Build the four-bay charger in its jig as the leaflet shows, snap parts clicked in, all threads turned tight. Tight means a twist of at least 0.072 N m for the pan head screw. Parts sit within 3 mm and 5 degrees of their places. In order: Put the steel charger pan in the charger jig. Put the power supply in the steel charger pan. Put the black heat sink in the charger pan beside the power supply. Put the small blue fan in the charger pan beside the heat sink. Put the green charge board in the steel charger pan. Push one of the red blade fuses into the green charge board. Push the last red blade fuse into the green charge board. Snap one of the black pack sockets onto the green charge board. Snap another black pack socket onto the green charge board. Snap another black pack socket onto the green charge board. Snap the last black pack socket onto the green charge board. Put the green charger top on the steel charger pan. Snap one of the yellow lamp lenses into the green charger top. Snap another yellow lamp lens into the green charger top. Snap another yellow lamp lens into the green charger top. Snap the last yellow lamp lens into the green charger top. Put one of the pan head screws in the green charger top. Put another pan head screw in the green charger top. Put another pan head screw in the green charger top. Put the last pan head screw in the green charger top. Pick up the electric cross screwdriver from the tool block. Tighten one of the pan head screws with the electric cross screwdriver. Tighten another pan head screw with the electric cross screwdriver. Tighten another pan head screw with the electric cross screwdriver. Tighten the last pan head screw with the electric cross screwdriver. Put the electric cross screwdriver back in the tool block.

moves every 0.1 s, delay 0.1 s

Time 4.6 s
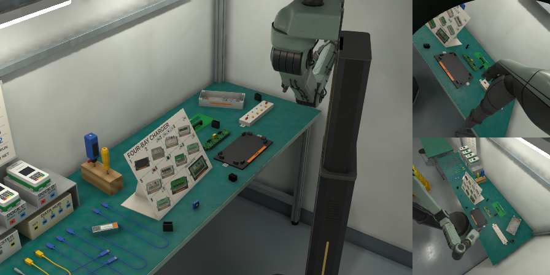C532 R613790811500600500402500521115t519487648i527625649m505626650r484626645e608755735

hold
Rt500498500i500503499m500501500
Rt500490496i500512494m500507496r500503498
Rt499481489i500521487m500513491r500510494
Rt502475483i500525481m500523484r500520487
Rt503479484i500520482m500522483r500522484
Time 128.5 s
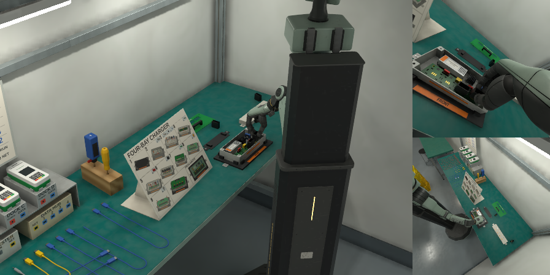C532 R564841800499600500417500556011t520541648i529572650m508571649r487551568e598809706

R500508500
R500508500
R500509500
R500508499
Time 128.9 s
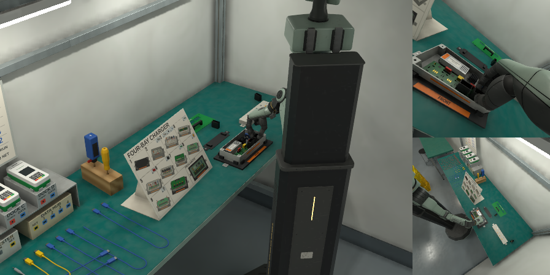C532 R564844800498600499417498555011t521541648i529571650m508571649r487551568e598809705

R501510499t504534485
R501512499
R501512498
hold
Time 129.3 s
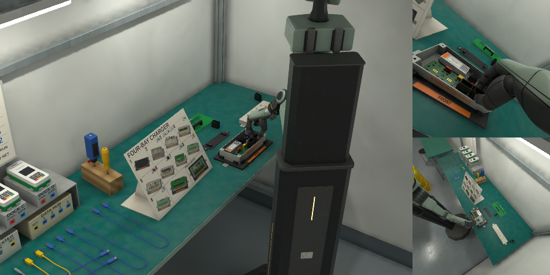C532 R564845800497600500417498555011t520541648i529572650m508571649r487551568e598809705

hold
R500505500t501518494i499490497m499491497
R500499500t499500500i500499500m500499500
R500499501t500499500i500501500m500501500
R501499500
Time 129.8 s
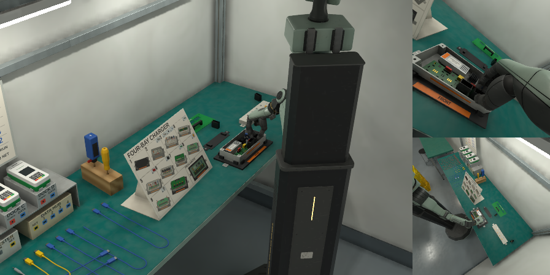C532 R564844800498600499417498555014t520540648i530573650m508572650r487551568e598809705

Rt500500499i500501499m500500499
Rt500499500m500500499
R500500500t500494500i499504499m500504499r500500501
Rt499489501i500508500m500509500r500498505
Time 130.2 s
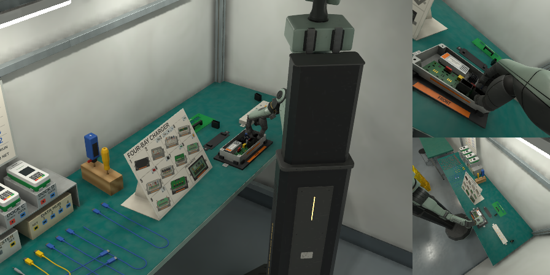C532 R564844800498600499417499555016t521540648i530575650m508574649r487551568e598809705

Rt499486501i500510500m500512500r500499506
R501498499t499485501i501506500m500506500r500499506
R501491499t499484501i501501500m500501500r500499506
R502485500t499484502r500499506
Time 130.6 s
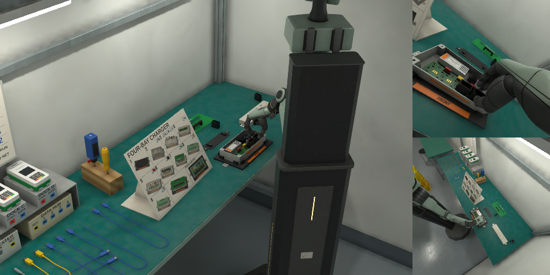C532 R564843800498600499417499555031t520534647i530584650m508585649r487550574e598809706

R502487508499505500500t499492502m500499501r500499504
R502492518499511500500t500504500
R503496533500520499500t500508500
R504498547500529499500r500500501
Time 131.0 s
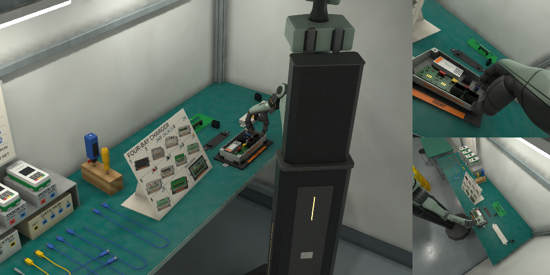C532 R565838806498600498424500565040t519524649i531583650m508583650r487549579e598809711

R505500554500534500500
R506500553500534499500
R505499542501527499500
R503499530502518499500
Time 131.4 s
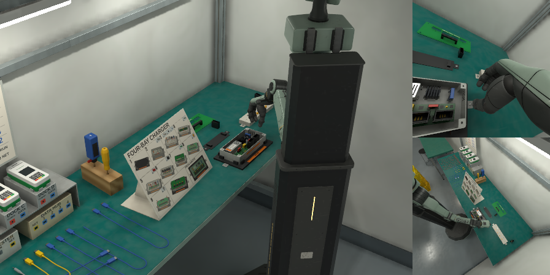C532 R567838828498600497463502593035t519529649i531583650m508583650r487549580e595807724

R501499515502510499500
R500499504
hold
hold
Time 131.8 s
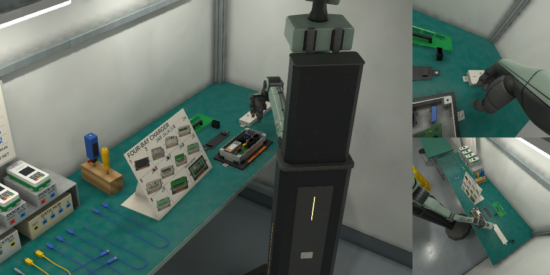C532 R568838834499600499476501597035t519529649i531583650m508583650r487549580e594807726

B504500500
B514500499
B528500496
B540500493
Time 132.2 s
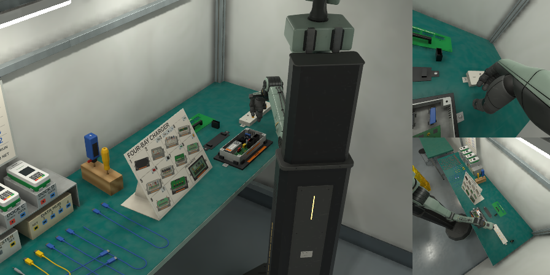C532 R567837837499600500475500597035t519529649i531583650m508583650r487549580e594807732

B546500493
B547499493
B543499493
B534500496
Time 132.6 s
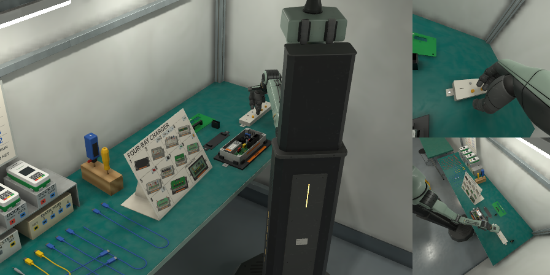C532 R569838859499600499478500597035t519529649i531583650m508583650r487549580e593807752

B520500499
hold
hold
hold
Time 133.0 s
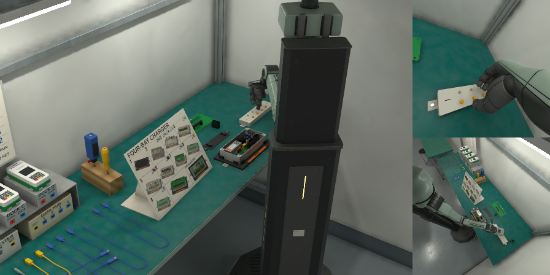C532 R570838867499600499478501598035t519529649i531583650m508583650r487549580e593807757

hold
hold
hold
hold
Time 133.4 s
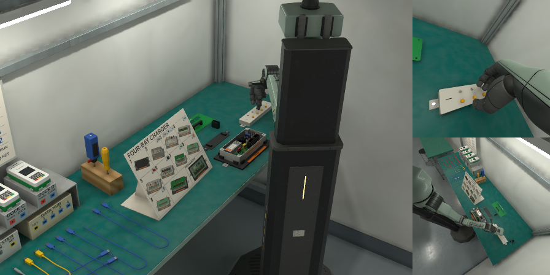C532 R569838866499600499478500598035t519529649i531583650m508583650r487549580e593807757

hold
hold
hold
R501500511500507500500
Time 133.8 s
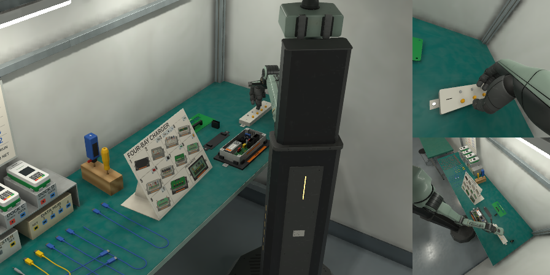C532 R569838866499600500478500598035t519529649i531583650m508583650r487549580e593807757

R503500523500514500500
R505499537500523500500
R507500547500530499500
R507500550500531499500
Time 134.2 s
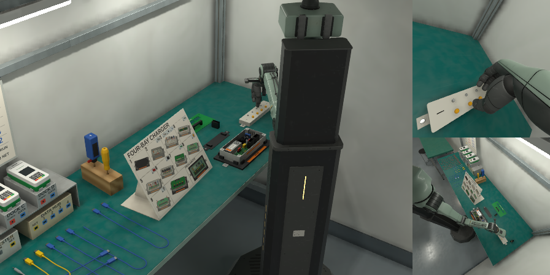C532 R571838878498600499505501600035t519529649i531583650m508583650r487549580e589803770

R506499548500530499500
R505498542501527499500
R504499535501523499500
R505500531501520499500
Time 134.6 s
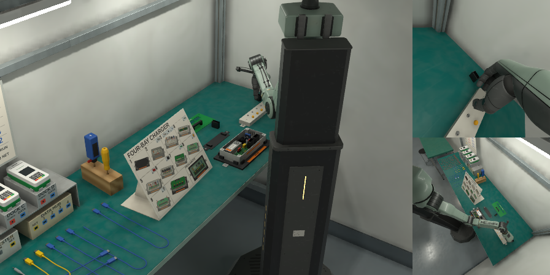C532 R573838898499600499546502589035t519529649i531583650m508583650r487549580e583793789

R504500530501519499500
R503502526500517499500
R503504521500513499500
R503505518501511500500
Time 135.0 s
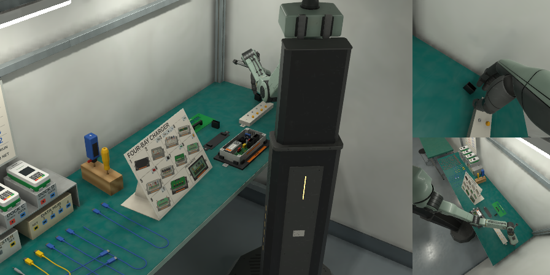C532 R575839910499600499568501573035t519529649i531583650m508583650r487549580e579780804

R502506517501511500500
R502508512501508499500
R501511506501504499500
R500510501500501500500
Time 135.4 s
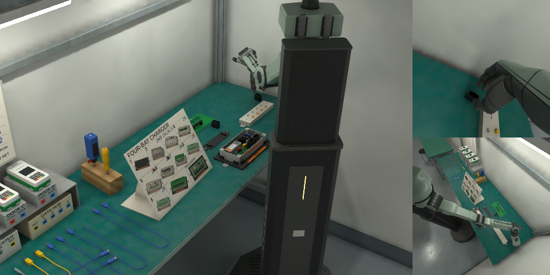C532 R576843916500600499578501563035t519529649i531583650m508583650r487549580e576770812

hold
hold
hold
hold
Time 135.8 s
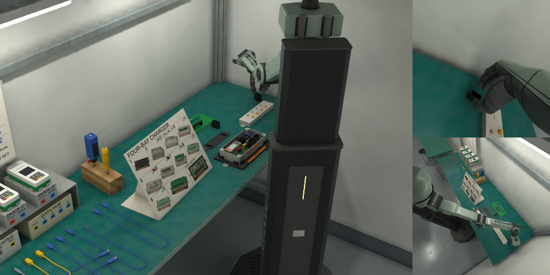C532 R576844916500600499578501563035t519529649i531583650m508583650r487549580e576770813

hold
hold
R500506500t500502500i500499500m500497500
R500511500501499500500t500505500i500496500m500494500
R500512500
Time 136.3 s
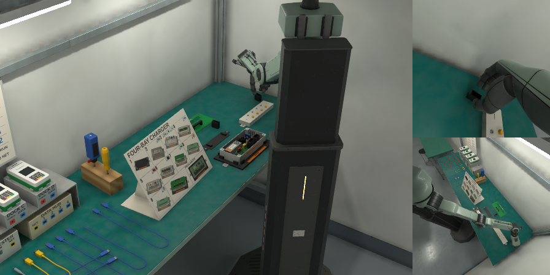C532 R576846917500600500578501563033t519530649i531582650m508582650r487549580e576770813

R500510500t500505500i500496500m500494500
R500505500t500505500i500496500m500494500
Ri500496500m500494500
Rt500505500i500496500m500494500
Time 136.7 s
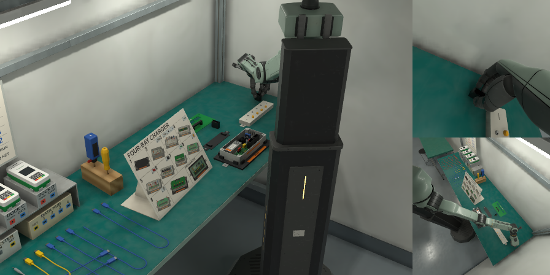C532 R576849917500600500577500563021t519536649i531577650m508574650r487549580e576769813

Rt500505500i500495500m500494500
Rt500500499m500499499
Rt500500499i500498500m500500499
Rt501516495i499495498m500492496r500500498
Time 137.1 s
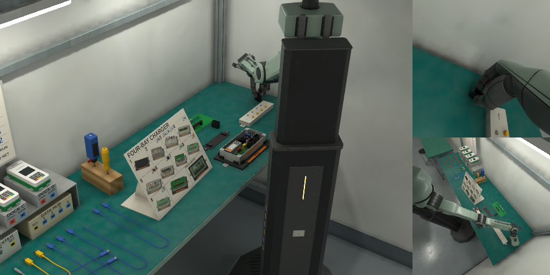C532 R576849917500600500577500563016t520537649i531573650m508571650r487549580e576769813

Rt503530490i498489496m499486494r500500496
Rt505539484i497484493m499481491
Rt504537484i497483493r500500496
Rm498480490r500500497
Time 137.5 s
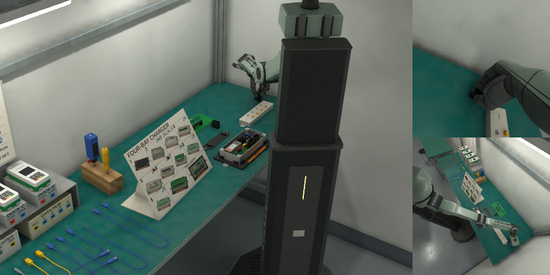C532 R576849917500600500577500563012t520541648i530572649m509570650r487549576e576769813

Rr500500497
R500498500r500500497
R499489499500499499500
R498481497500498499500m501482491r500501497
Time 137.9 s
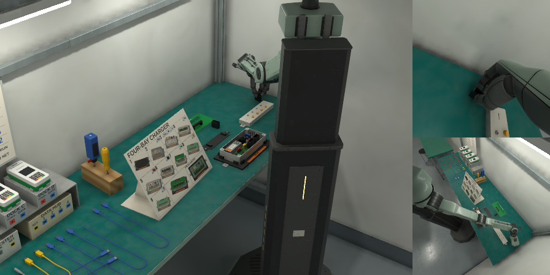C532 R576849916500600500577500564011t520541648i529573649m506570650r487549572e576770812

R496482492500495500500
R494487486500492500500r500501497
R493490484500490500500
R493490484500490500500r500501498
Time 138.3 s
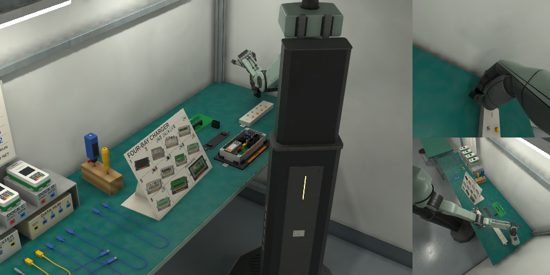C532 R574841912500600501571499570012t520541648i529573649m508570650r487550569e578781803

R490493479499487500500
R487497472499482500500
R485499468500480500500
R484499465500479500500
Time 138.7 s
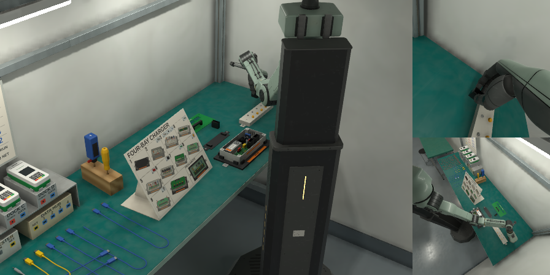C532 R569839902500600501553499585012t520541648i530573649m508570650r487551568e580792789

R481500459499474501500
R479501455499472501500t503535485r500501499
R483501462499477500500
R488501474499484500500
